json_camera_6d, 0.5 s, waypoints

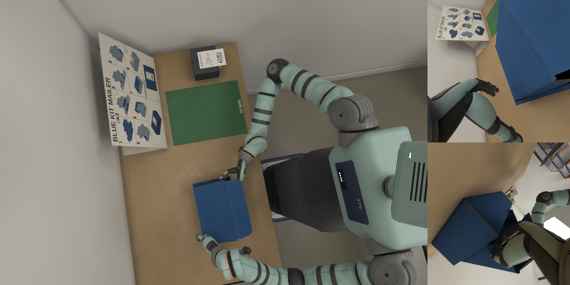R 32 151 1100, -94 32 -7, 33 93 -14, 0, tips 12 32 103, 17 42 105, 3 43 104. L -14 382 1010, -8 55 83, 66 66 -37, 81, tips 13 11 103, 18 -89 104, 3 -90 105. Base. Camera 1209, 2 -16 -99
{"right": {"position": [0.032, 0.151, 1.100], "rotation": [-0.020, 0.153, 0.988, 0.329, 0.934, -0.138], "gripper": 0.000, "thumb": [0.012, 0.032, 0.103], "index": [0.017, 0.042, 0.105], "middle": [0.003, 0.043, 0.104]}, "left": {"position": [-0.014, 0.382, 1.010], "rotation": [0.749, -0.521, 0.409, 0.658, 0.656, -0.369], "gripper": 0.081, "thumb": [0.013, 0.011, 0.103], "index": [0.018, -0.089, 0.104], "middle": [0.003, -0.090, 0.105]}, "base": [0.000, 0.000, 0.000]}

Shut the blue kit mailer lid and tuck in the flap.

{"right": {"position": [0.032, 0.151, 1.100], "rotation": [-0.019, 0.153, 0.988, 0.329, 0.934, -0.138], "gripper": 0.000, "thumb": [0.014, 0.048, 0.097], "index": [0.017, 0.029, 0.098], "middle": [0.003, 0.040, 0.102]}, "left": {"position": [-0.037, 0.334, 1.037], "rotation": [0.668, -0.716, 0.204, 0.692, 0.497, -0.523], "gripper": 0.081, "thumb": [0.013, 0.011, 0.103], "index": [0.018, -0.089, 0.104], "middle": [0.003, -0.089, 0.105]}, "base": [0.000, 0.000, 0.000]}
